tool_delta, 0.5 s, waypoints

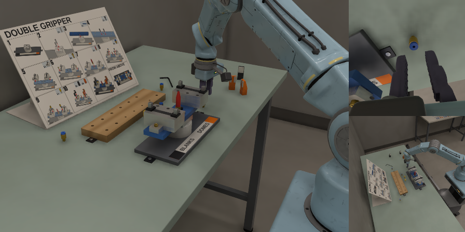R 103 494 1134, 0 100 0, 63 0 78, 24. Base. Camera 549, 1 45 89, 100 -2 0

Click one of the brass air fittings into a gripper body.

R506504529500500500500
